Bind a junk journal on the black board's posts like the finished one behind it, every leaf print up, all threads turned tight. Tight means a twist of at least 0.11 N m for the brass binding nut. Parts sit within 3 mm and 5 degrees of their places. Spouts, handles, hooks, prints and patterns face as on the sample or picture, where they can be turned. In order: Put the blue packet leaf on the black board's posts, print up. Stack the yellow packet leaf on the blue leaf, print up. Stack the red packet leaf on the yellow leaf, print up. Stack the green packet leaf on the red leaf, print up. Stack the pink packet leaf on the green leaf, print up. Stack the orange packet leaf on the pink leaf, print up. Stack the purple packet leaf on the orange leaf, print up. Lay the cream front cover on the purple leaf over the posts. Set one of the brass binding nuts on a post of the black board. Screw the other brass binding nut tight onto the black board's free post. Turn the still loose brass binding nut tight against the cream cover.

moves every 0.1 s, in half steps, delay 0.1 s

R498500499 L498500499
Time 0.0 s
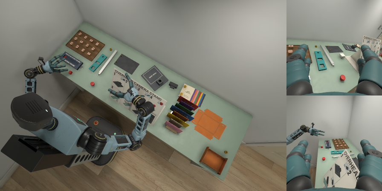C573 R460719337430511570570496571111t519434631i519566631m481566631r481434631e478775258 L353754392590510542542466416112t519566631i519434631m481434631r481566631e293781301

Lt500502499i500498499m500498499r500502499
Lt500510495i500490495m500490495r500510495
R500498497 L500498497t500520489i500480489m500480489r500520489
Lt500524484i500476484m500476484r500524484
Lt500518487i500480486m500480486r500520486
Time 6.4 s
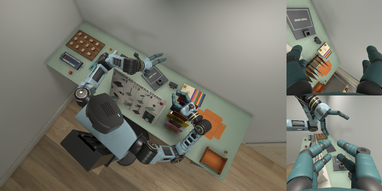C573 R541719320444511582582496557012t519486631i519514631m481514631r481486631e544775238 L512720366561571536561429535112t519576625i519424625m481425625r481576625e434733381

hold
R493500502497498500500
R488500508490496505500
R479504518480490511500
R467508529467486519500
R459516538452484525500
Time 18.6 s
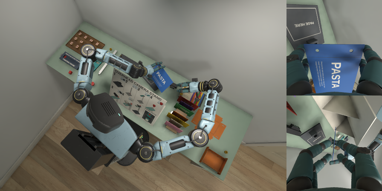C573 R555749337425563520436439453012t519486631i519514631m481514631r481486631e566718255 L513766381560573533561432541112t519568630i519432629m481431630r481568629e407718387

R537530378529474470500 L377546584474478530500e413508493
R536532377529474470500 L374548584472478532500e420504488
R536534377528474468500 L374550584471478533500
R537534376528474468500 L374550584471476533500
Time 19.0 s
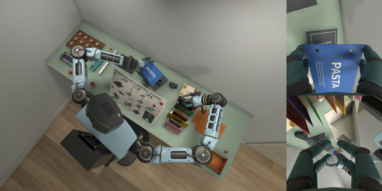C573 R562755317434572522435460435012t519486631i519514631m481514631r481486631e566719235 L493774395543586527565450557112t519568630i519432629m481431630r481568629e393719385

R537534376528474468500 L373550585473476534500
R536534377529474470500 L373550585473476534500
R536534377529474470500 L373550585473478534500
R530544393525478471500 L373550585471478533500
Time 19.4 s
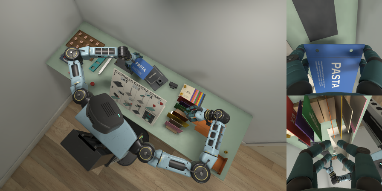C573 R568761297444579526440484422012t519486631i519514631m481514631r481486631e561722216 L472783409522596517564472572112t519568630i519432629m481431630r481568629e385721383

R522558421518482479500 L373552585473476534500e494504498
R512558452 L383560579475478531500
R507538477 L401572568479482527500
L430580547486488519500
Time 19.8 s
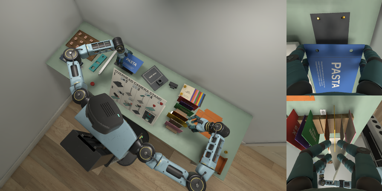C573 R571769287450581529445495417012t519486631i519514631m481514631r481486631e557723207 L453792422504600504557495582112t519568630i519432629m481431630r481568629e385723383

L459578525
L481562510
R497500497501500498500 L493536502
hold
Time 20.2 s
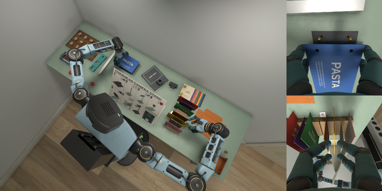C573 R571770286450582528445496416012t519486631i519514631m481514631r481486631e557723207 L448803426499600500555500583112t519568630i519432629m481431630r481568629e387726384

hold
hold
hold
R492524503 L490500505498498499500
R483550507 L484502510
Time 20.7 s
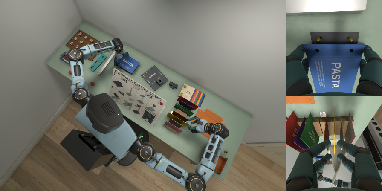C573 R571771287450582529445496416012t519486631i519514631m481514631r481486631e557723206 L447804426499600501555500584112t519568630i519432629m481431630r481568629e387726384

R481564507498500499500 L478502516497498497500
R483560504 L478502516
R487548502 L482504511
R492538501500500500500 L490508505
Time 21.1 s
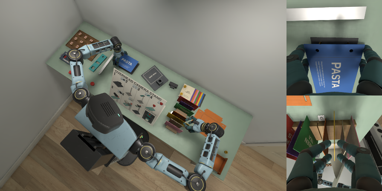C573 R569781288450582528445496416012t519486631i519514631m481514631r481486631e557724207 L444805428500600499554501584112t519568630i519432629m481431630r481568629e386727384

R496524499 L497512500
L498514499
L500516497
L500516497
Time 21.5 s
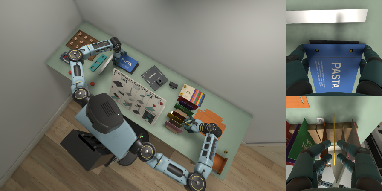C573 R568784288450582528445496416012t519486631i519514631m481514631r481486631e557725207 L444807429500600499554501584112t519568630i519432629m481431630r481568629e387728384

L500512500
Rr500499501 L499508502
R498500499 L497504500
Rr500498501 L497504497m500505501
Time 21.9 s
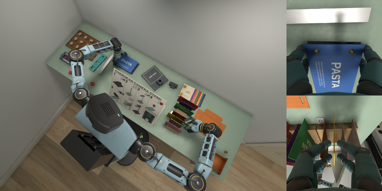C573 R568784288450582528445496416012t519486631i519514631m481514631r481487631e557725207 L444809429500600499554501584112t519568630i519432629m481431630r481568629e387728384

L498502496
L500500497
hold
L498500499
Rr500497501
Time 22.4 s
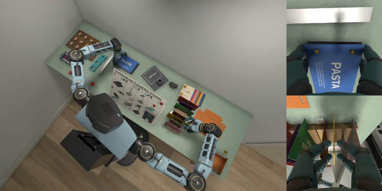C573 R568784288450582528445496416012t519486631i519514631m481514631r481486631e557725207 L444809429500600499554501584112t519568630i519431629m481432629r481568629e387728384

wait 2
R498504499t500505500i500495500m500495500r500505500 Lt500498501i500503501m500503501r500497501
R497506500 Lt500499500i500499500m500499500r500499500
R497508500t500505500i500495500m500495500r500505500 Lt500502499i500498499m500498500r500502499
Rt500505500i500495500m500495500r500505500 L500498500t500504498i500496498m500496499r500504498
Rt500505500i500495500m500495500r500505500 Lt500507495i500493495m500490494r500508495
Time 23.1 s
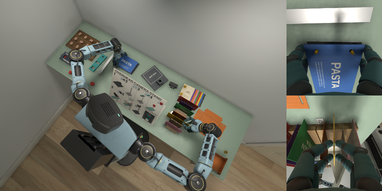C573 R568785288450582528445496416002t519491631i519509631m481509631r481492631e557725207 L444809429500600499554501584112t519570629i519429628m481429628r481569629e387728384

R498496499t500501499i500498499m500498499r500501499 L498496499t500506496i500496497m500493495r500505497
R500480500t500504498i500493497m500493497r500506497 L498498499t500503498m500496497r500503498
R500456500t500507496i500488494m500488494r500512494 L498500499i500499500m500501500
R502422501t500509496i500486493m500486493r500514493 Lm500501501r500501500
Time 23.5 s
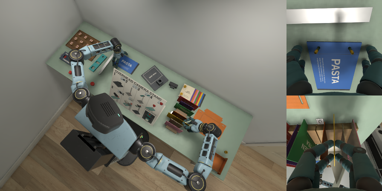C573 R568783288450582528445496416000t519493631i519507631m481507631r481493631e557725207 L444809429500600499554501584112t519576625i519425625m481422624r481575625e387728384

R500394503 L498496499m500501501
R502370504 L498472499
R502354504 L501446496501502498500
R502346504 L516424482505504494500
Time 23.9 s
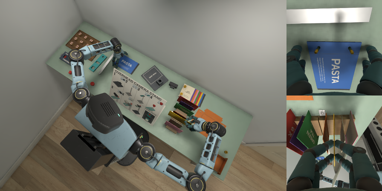C573 R569766289451582528445496417000t519494630i519507631m481507631r481494631e557723207 L444807429500600499554501584112t519576625i519424625m481424625r481576625e386727383

R500342503 L534414464509508489500
R499342504 L554416444513510485500
R500340506e519466546 L569424430516514482500
R500342506e521454555 L578430422518516479500
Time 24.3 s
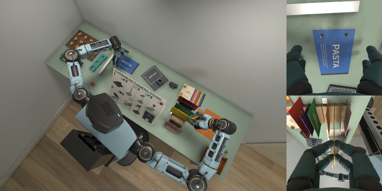C573 R569741289451582528445496417000t519494630i519507631m481507631r481494631e560719212 L450794423506600505558492581112t519576625i519424625m481424625r481576625e381724382

R497346513499500504500 L582434418520516477500
R481372540491506511500 L584436416520516477500e497482497
R467408572484512518500 L582434418520516477500e504478501
R453460600476520524500 L582436418520516477500
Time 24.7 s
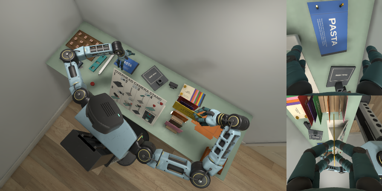C573 R569717293449581527444492418000t519494630i519507631m481507631r481494631e563710224 L464783410519597516563476574112t519576625i519424625m481424625r481576625e380721381

R446506617472522529500 L582438418520518477500
R442542622471524530500 L582436418520518477500
R440564623471526530500 L582436418521518476500
R440576623471526530500 L582436418521518476500
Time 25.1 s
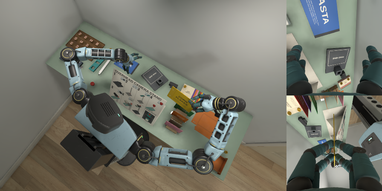C573 R560718312439576521438471428000t519494630i519507631m481507631r481494631e565709238 L478772397533591524565459564112t519576625i519424625m481424625r481576625e384718383

R440580623471526530500 L582436415520516477500
R442584622472526532500 L582436418520516477500e562474514
R441588619472526532500 L582436418520516477500
R445598611474526527500 L582436418521518476500
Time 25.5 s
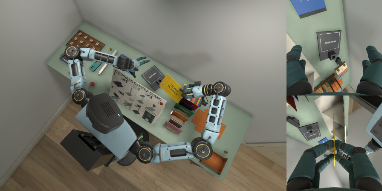C573 R551730332429568518436448443000t519494630i519507631m481507631r481494631e565713254 L492761383546583531565444552112t519576625i519424625m481424625r481576625e394715385

R449606601476524524500 L582440421521518476500
R458602585480520520500e482542575 L588458433518516479500
R464590569484516518500e480534562 L590482454514514481500
R477562544e486526543 L581512480509510487500
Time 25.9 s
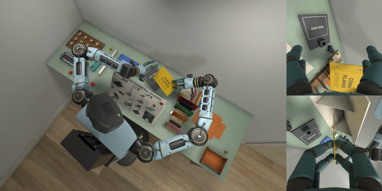C573 R543746348422560518438433459000t519494630i519507631m481507631r481494631e563719266 L506753371559573535561431539112t519576625i519424625m481424625r481576625e407711386

R487534524 L564534503
R493514508499504502500 L539530510
L518520507
R497500497
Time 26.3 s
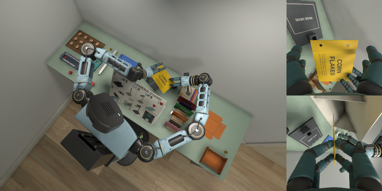C573 R541752353421558519440429464000t519494630i519507631m481507631r481494631e562721269 L517756371563569535559428535112t519576625i519424625m481424625r481576625e414714386

hold
hold
hold
L513518509500498500500
